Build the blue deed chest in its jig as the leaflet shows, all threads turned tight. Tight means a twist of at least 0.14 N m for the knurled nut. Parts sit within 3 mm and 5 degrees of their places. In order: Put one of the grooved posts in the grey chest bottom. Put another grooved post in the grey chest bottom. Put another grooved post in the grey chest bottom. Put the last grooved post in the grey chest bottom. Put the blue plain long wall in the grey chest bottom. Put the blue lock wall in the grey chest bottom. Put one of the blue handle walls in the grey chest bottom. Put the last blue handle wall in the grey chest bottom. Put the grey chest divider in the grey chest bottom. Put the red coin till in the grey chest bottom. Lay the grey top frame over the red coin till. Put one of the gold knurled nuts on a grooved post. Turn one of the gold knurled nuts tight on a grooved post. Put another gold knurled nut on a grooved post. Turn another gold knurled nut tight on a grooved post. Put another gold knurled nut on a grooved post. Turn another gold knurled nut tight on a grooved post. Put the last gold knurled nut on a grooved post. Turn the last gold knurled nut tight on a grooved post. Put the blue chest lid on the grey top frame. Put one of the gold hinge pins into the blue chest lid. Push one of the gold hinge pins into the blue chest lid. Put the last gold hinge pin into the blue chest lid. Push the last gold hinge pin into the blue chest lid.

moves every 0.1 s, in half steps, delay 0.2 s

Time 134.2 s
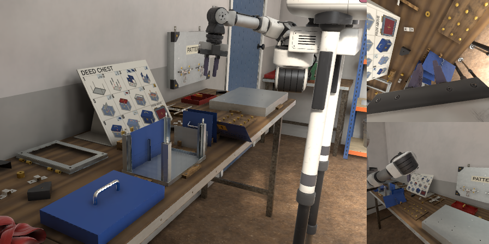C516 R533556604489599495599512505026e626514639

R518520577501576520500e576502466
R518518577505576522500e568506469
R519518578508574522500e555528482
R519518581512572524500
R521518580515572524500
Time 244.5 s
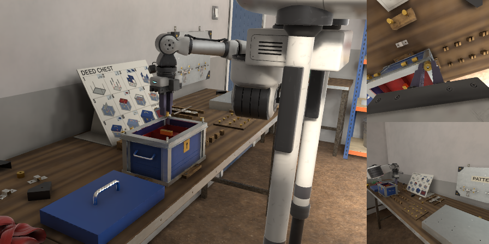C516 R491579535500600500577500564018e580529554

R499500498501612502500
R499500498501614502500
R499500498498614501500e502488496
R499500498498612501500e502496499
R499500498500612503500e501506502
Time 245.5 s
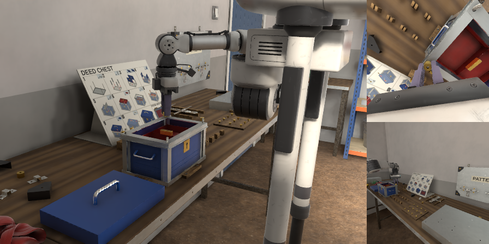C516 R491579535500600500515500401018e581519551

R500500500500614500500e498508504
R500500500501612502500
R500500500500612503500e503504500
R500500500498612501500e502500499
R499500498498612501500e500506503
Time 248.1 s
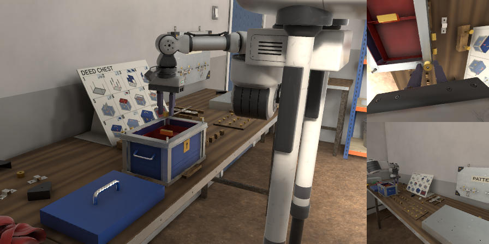C516 R491579534500600500402500518029e580525553

R500500500502388499500
R500500500502388499500e491538511
R500500500500388497500
R500500500500386497500e498500501
R500500500502386499500e502494499
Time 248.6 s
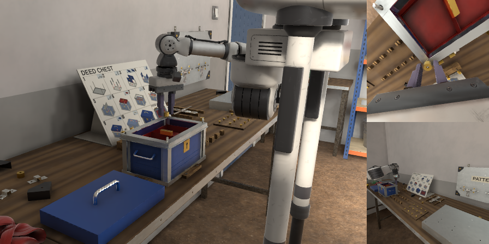C516 R491579535500600500436500423029e578536556

R500500500502388499500e500510503
R500500500500388500500e502498499
R500500500500388500500e499498498
R500500500502388499500e500498500
R500502500502386499500e499494498
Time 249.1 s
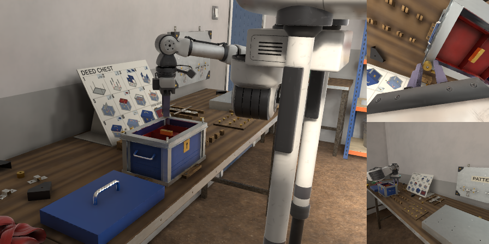C516 R491579535500600500535500406029e579535556

R500500500500386497500
R500500500499388498500e500498500
R498500501500388500500e503490497
R501498502500388500500e502498499
R500500500500386500500e502498499
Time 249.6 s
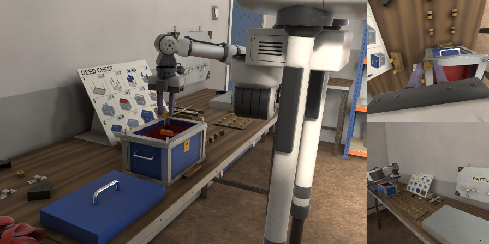C516 R491579535500600500599500485029e579534556

R500502500502386499500e498504501
R502500499502388499500e498504501
R499500498500388500500e500500500
R500500500500392500500e500504500
R500500500500430500500
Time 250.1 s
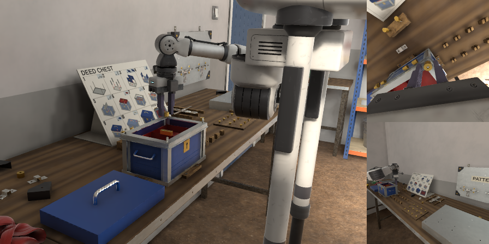C516 R491579535500600500562500579029e578535556

R500500500500474500500
hold
hold
R500500500500500500471
hold
hold
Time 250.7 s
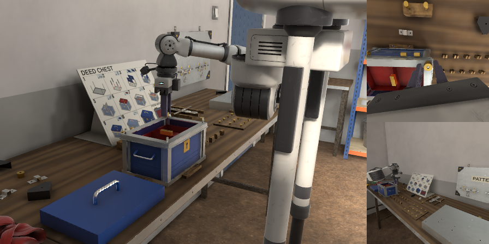C516 R491579535500600500524500597029e578536556

hold
hold
hold
R500500500500522500500
R500500500500566500500e502480496
R500500500500598500500e506464492
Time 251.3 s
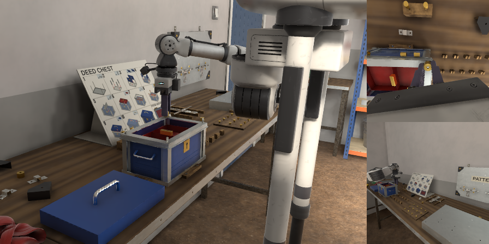C516 R491579535500600500526500597018e578536556

R500500500498610501500
R500500500498612501500e507462489
R500500500500614500500
R500500500500614500500e507456486
R500500500501612502500
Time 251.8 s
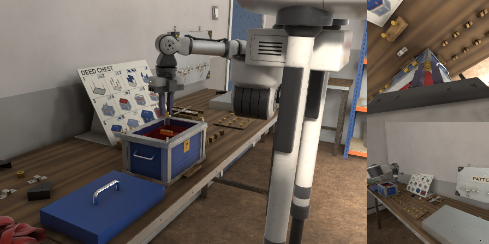C516 R491579535500600500593500537018e580526553

R500500500501612502500e503458485
R500500500498612501500e503486495
R500500500498612501500
R499500498501612502500e500508503
R499500498501614502500
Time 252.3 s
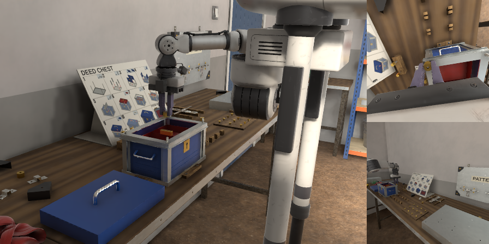C516 R491579535500600500578500437018e581519551

R500500500500614503500e503504500
R500500500500612503500
R500500500498612501500e500506503
R500500500498612501500
R499500498498612501500e500510503
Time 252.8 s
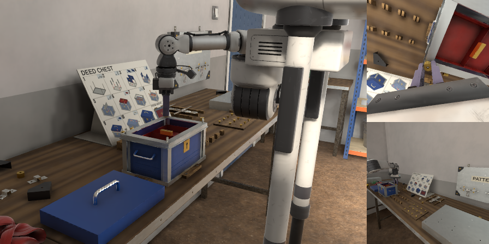C516 R491579535500600500484500401018e581519551

R500500500500614500500
R500500500500614503500e500504500
R500500500500612503500e500502500
R500500500498612501500e498504501
R500500500498614501500e500502500
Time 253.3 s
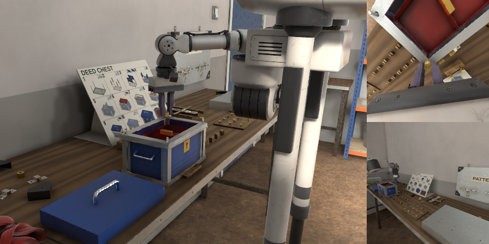C516 R491579535500600500406500466018e581519551

R500500500500614503500e502494496
R500500500501612502500e500500500
R500500500501612502500
R500500500500592503500
R500500500500548500500
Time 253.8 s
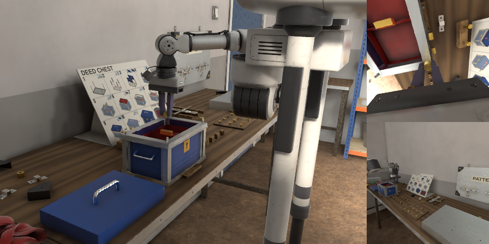C516 R491579535501600500424500565018e580518550

hold
R500500500500500500500
hold
R500500500500500500511
hold
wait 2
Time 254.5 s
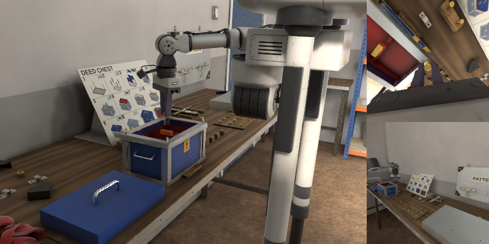C516 R491579535501600500448500585018e581516550

hold
hold
R500500500500478500500
R500500500500434500500
R500500500500400500500e499538514
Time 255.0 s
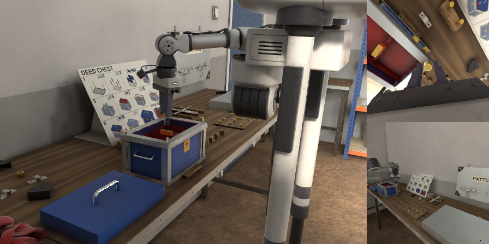C516 R491579535500600500443500582029e581517550

R500500500500390500500
R500500500502388499500
R500502500502388499500e495540512
R499500498502388499500
R500500500502388499500
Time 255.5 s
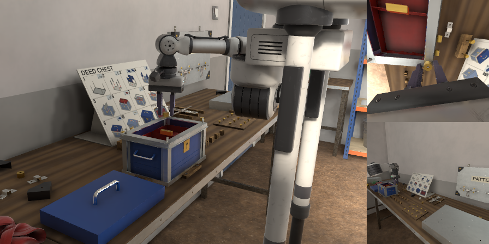C516 R491579535500600500400500496029e580528554

R500500500499386498500e492536509
R500500500499386498500e494522505
R500500500502388499500e500498500
R500500500502388499500e500498500
R500500500502388499500e498504501
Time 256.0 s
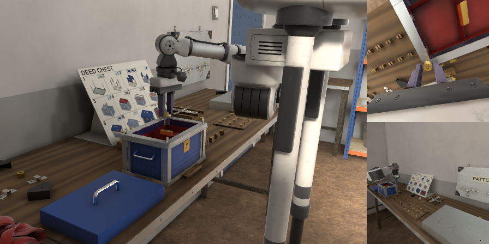C516 R491579535500600500454500411029e579535556

R498500501500388500500e502496499
R500500500500388500500
R500500500502386499500e500498500
R500502500502386499500e499492498
R500500500500388497500e501500502
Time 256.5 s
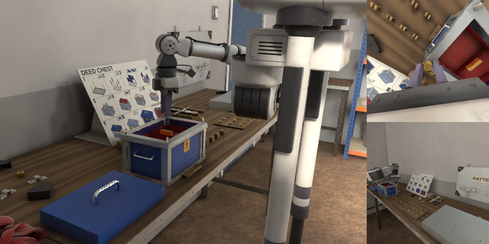C516 R491579535500600500555500416029e578536556

R500500500499388498500e502494499
R500500500500388500500e502498499
R500500500502388499500e500508503
R500500500502386499500e500496500
R500500500500386500500
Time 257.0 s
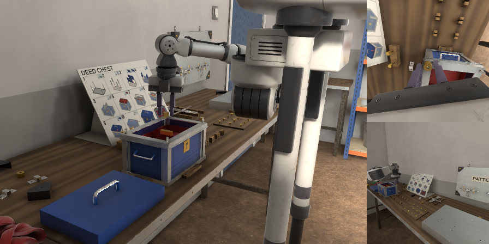C516 R491579535500600500600500506029e578536556

R500500500500388500500e504498499
R500500500500388500500e503492497
R500498500502388499500
R500500500500408500500e494526505
R500502500500452500500
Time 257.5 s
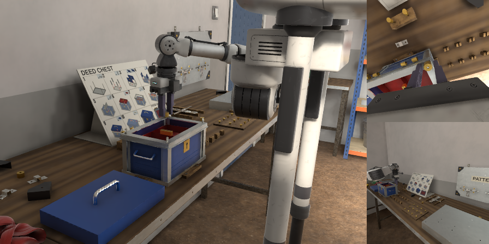C516 R491579535500600500543500590029e578537556

hold
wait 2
R500498500500500500471
hold
R500500500
hold
